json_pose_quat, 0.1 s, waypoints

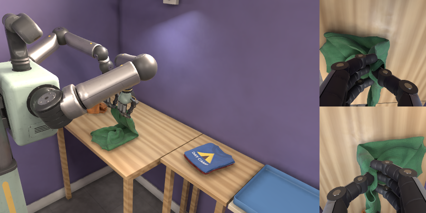R 504 -72 166, 11 8 -99, -99 0 -11, 0, tips 0 -6 143, 23 5 145, 0 12 146, -23 5 144. L 503 68 167, 10 -8 -99, 100 1 10, 0, tips 0 7 144, 23 -2 144, 0 -11 148, -23 -3 144. Base. Camera -224 -1024 788, 65 63 -43, 72 -69 6
{"right": {"position": [0.504, -0.072, 0.166], "rotation": [0.067, -0.706, 0.705, -0.008], "gripper": 0.000, "thumb": [0.000, -0.006, 0.143], "index": [0.023, 0.005, 0.145], "middle": [0.000, 0.012, 0.146], "ring": [-0.023, 0.005, 0.144]}, "left": {"position": [0.503, 0.068, 0.167], "rotation": [0.064, 0.703, 0.708, 0.006], "gripper": 0.000, "thumb": [0.000, 0.007, 0.144], "index": [0.023, -0.002, 0.144], "middle": [0.000, -0.011, 0.148], "ring": [-0.023, -0.003, 0.144]}, "base": [0.000, 0.000, 0.000]}

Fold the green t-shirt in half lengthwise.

{"right": {"position": [0.511, -0.072, 0.162], "rotation": [0.065, -0.706, 0.705, -0.007], "thumb": [0.000, -0.001, 0.140], "index": [0.023, 0.005, 0.144], "middle": [0.000, 0.005, 0.144]}, "left": {"position": [0.509, 0.069, 0.162], "rotation": [0.058, 0.703, 0.708, -0.003], "gripper": 0.001, "thumb": [0.000, -0.001, 0.140], "index": [0.023, -0.002, 0.145], "middle": [0.000, -0.003, 0.144], "ring": [-0.023, -0.004, 0.145]}, "base": [0.004, 0.000, 0.000]}
